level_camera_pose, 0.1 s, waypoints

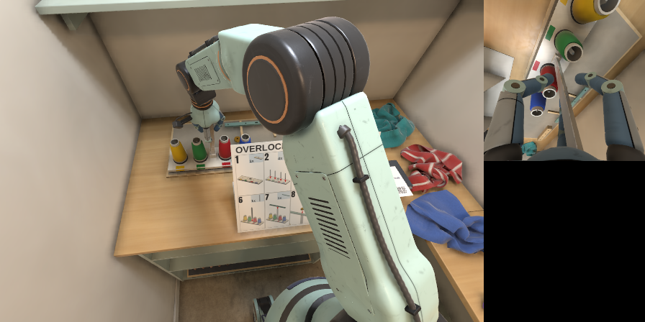R -112 544 514, -2 98 17, -10 -17 98, 40, tips 0 -28 147, 24 14 147, -24 14 146. Base. Camera 707, 0 81 59, 100 0 0
R472636379498598517490483598040t500500500i500500500m500500500 B500500500

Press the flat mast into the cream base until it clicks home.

R472638379498598518490482598040i501500500
